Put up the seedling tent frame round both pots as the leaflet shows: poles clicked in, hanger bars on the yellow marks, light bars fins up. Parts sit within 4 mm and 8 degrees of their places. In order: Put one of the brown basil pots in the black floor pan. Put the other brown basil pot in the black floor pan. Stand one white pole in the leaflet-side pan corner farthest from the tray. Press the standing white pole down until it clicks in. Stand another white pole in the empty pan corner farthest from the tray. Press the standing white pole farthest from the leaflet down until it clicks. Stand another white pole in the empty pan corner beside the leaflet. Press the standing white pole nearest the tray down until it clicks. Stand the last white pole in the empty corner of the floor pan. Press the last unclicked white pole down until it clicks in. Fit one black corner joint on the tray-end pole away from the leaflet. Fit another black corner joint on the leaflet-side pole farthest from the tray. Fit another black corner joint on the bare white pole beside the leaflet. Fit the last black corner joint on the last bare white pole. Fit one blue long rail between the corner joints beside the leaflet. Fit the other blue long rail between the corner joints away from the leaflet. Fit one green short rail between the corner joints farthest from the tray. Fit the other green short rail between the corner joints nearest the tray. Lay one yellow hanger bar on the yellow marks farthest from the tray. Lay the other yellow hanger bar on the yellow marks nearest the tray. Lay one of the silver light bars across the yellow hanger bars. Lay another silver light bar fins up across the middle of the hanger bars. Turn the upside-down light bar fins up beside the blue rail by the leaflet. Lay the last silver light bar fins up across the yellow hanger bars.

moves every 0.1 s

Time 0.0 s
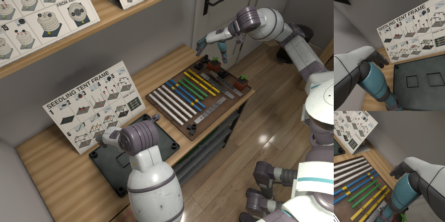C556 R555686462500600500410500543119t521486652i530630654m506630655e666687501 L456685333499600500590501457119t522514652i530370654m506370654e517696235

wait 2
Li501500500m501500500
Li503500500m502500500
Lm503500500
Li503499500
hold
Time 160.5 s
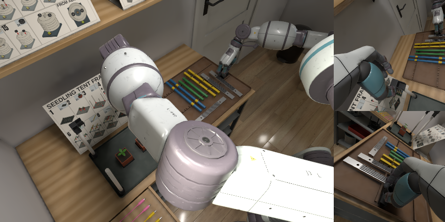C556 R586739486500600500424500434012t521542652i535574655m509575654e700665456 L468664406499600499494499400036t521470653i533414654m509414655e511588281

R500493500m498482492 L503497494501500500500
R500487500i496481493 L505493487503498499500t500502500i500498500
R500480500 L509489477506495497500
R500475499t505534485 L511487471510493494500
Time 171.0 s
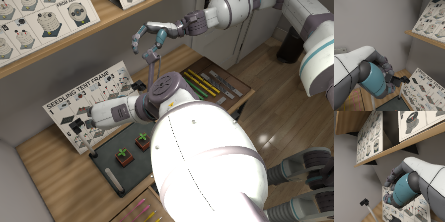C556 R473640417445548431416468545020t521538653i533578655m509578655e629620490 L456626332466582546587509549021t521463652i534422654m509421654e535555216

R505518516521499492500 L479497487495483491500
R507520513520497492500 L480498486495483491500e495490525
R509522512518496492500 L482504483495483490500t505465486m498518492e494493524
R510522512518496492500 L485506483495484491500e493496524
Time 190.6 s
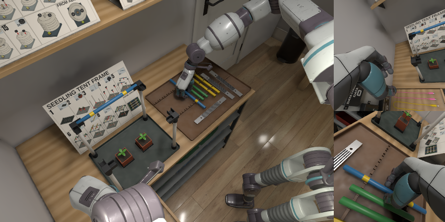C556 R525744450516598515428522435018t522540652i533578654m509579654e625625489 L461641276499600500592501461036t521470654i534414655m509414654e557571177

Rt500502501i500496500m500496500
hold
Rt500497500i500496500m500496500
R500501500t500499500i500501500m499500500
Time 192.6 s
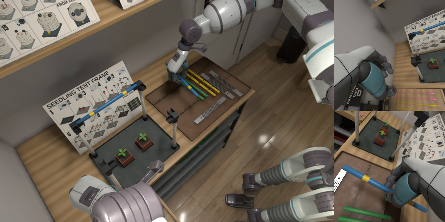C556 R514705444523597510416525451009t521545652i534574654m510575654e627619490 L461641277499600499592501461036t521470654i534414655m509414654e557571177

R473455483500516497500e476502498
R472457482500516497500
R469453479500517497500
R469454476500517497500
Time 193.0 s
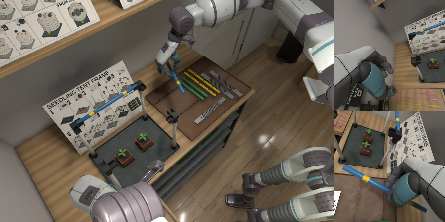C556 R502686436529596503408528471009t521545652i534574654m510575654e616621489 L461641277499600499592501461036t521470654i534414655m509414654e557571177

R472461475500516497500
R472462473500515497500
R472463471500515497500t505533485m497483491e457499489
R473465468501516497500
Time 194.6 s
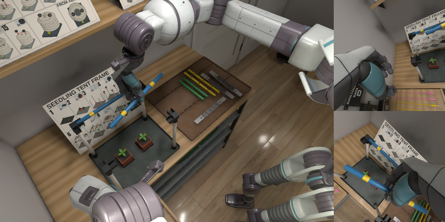C556 R471650364534589471427545552009t521545652i533574654m508574653e547617454 L461641277499600499592500461036t521470654i534414655m509414654e557571177

R503512448500515497500e474487471
R506518450500513498500e476496472
R507523453500510499500e479506473
R507529462500506499500
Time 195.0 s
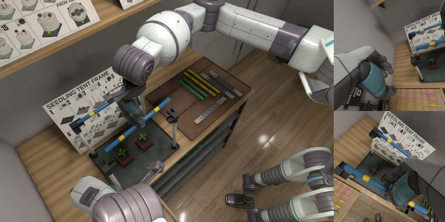C556 R474659343531588465439547564009t521545652i533574654m508574653e536615442 L461641276499600499592500461036t521470654i534414655m509414654e557571177

R505528473500503499500
R504527487t504533486i497482493m500484493
R502518496
R500508501
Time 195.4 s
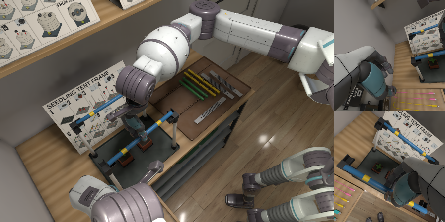C556 R475668338532588465440547565009t521545652i533574654m509575654e533621437 L461641277499600500592501461036t521470654i534414655m509414654e557571177

hold
R500500501
hold
hold
R501501499499501501500
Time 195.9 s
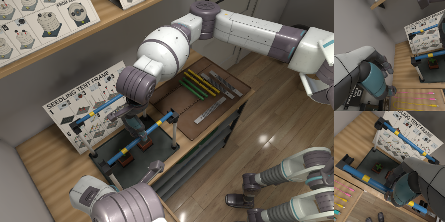C556 R475668338532588465440547565009t521545652i533574654m509575654e534621438 L461641277499600500592501461036t521470654i534414655m509414654e557571177

R502503499498502502500
R502504499499502501500
R501504500
R500505500
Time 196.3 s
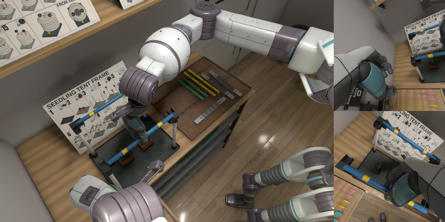C556 R475670338529588463441547565009t521545652i533574654m509575654e534622438 L461641277499600500592501461036t521470654i534414655m509414654e557571177

R500505500
R500505500
R500504500
R500505500
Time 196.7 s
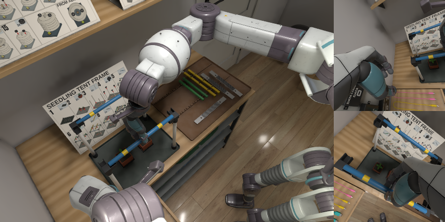C556 R475672338530588463441547565009t521545652i533574654m509575654e534623438 L461641277499600500592501461036t521470654i534414655m509414654e557571177

R500505500
R500505500
R500504500
R500504500
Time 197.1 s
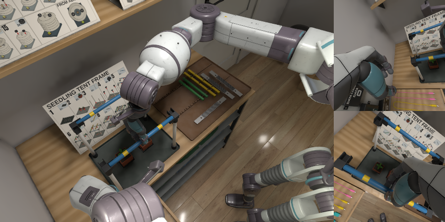C556 R475674338530588463441547565009t521545652i533574654m509575654e535624438 L461641277499600500592501461036t521470654i534414655m509414654e557571177

R500505500
hold
R500500500
hold
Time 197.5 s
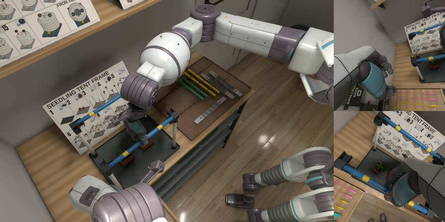C556 R475675338529588463441547565009t521544652i533574654m509574654e535625438 L461641277499600500592501461036t521470654i534414655m509414654e557571177

hold
hold
hold
hold
Rt503527490i498486495m499487494
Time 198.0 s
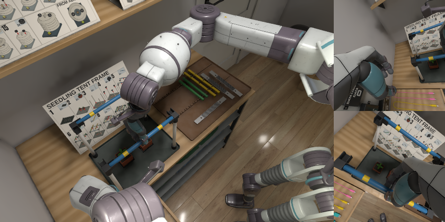C556 R475675338530588463441547565009t521544652i533574654m509574654e535625438 L461641277499600500592501461036t521470654i534414655m509414654e557571177

Rt501510497i499494498m500495498
Rt500499500i500501500m500501500
hold
Ri500501500m500501500
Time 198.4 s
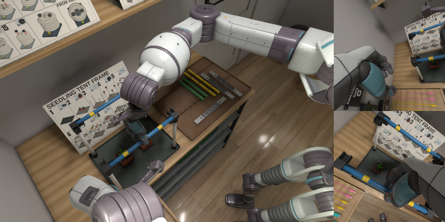C556 R475675338530588463441547565013t521542653i533575654m509576654e535625438 L461641277499600500592501461036t521470654i534414655m509414654e557571177

Rt500500499i500501500m500501500
Rt500498500i500503500m500502500
Rt500497500i500504500m500504500
Rt500497500
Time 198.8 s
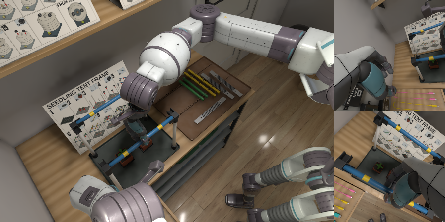C556 R475675338530588463441547565018t521540653i533579654m509579654e535625438 L461641277499600500592501461036t521470654i534414655m509414654e557571177

Rt500496500i500501500m500502500
R500499500
R499495502
R497489504t500500501m500499500
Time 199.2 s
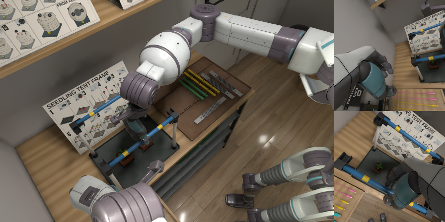C556 R475674338530588463441547565023t521537653i533579654m509580654e535625439 L461641277499600500592501461036t521470654i534414655m509414654e557571177

R495483508t501502500
R495479512t501510498i500496499m499495499
R500476523500498501500t500501500i500501500m499500500
R508476535500495501500t501507498i500497499m499497499
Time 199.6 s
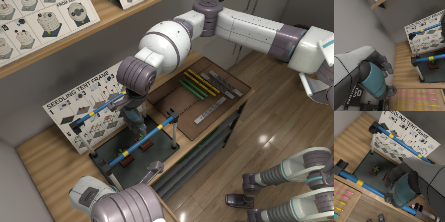C556 R474665345529588464439547564016t522542652i533578654m509577654e537621442 L461641276499600500592501461036t521470654i534414655m509414654e557571177

R516481544500491502500t500495502i500501501m500501501e529490536
R520488548500487502500t500496501e535492540
R523495549500484502500e540497541
R524500548500483503500e544501540
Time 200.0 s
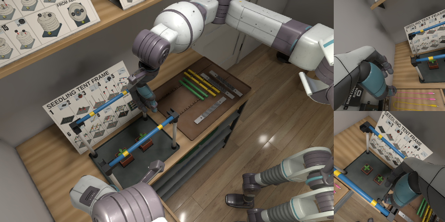C556 R483660366533590470426544551020t522538653i533578655m509578655e551618458 L461641277499600500592501461036t521470654i534414655m509414654e557571177

R524505547500482503500e547502538
R524509547501482503500e549503535
R524512546501482503500e551503533
R525515545500482503500
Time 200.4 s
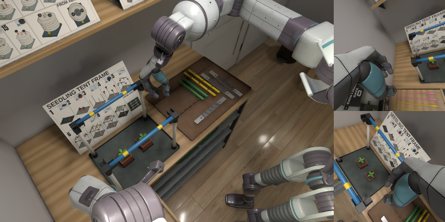C556 R493664386534592480413539530020t521537653i533578655m509578655e571619473 L461641277499600500592501461036t521470654i534414655m509414654e557571177

R525519544500482503500
R524521544500483503500
R523523543500483503500
R524526541500482503500
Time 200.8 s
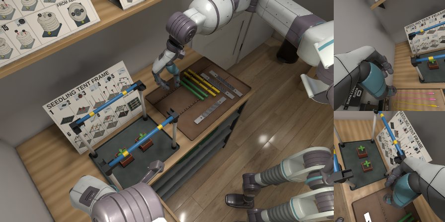C556 R503674405534594490406534507020t521537653i533578655m509578655e594621483 L461641277499600500592501461036t521470654i534414655m509414654e557571177

R523528540500482503500
R523529540500482503500
R523531539501482503500
R522533537501482503500
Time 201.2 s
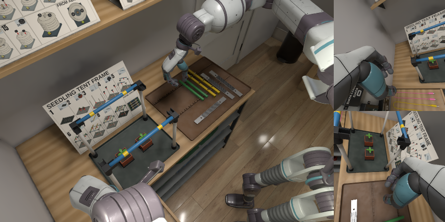C556 R513686422531595500406530482020t521537653i533578655m509578655e615620489 L461641277499600500592501461036t521470654i534414655m509414654e557571177

R521534536500483503500
R521535535500483504500
R521537534500482504500
R520539533500482503500
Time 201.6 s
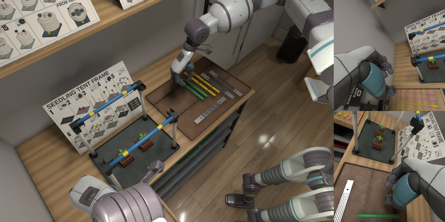C556 R521702437524597508413525458020t521537653i533578655m509578655e630617490 L461641277499600500592501461036t521470654i534414655m509414654e557571177

R519540532500482503500
R518541531501483503500
R517543529501485503500
R516545526500487503500
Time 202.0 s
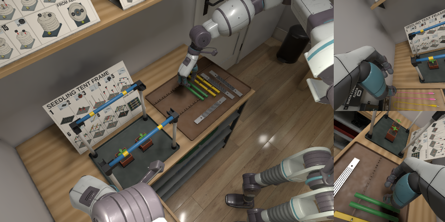C556 R528720450518597514424522439020t521537653i533578655m509578655e635615490 L461641277499600500592501461036t521470654i534414655m509414654e557571177

R513544521500491502500
R509540516500495501500
R505531508
R502521502
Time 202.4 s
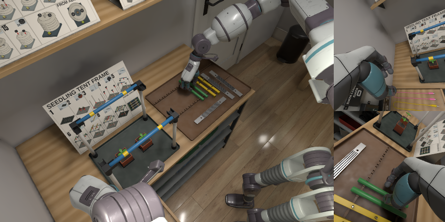C556 R532735455516598514427521434020t521537653i533578655m509578655e634617490 L461641277499600500592501461036t521470654i534414655m509414654e557571177

R500510500501500500500
hold
hold
hold
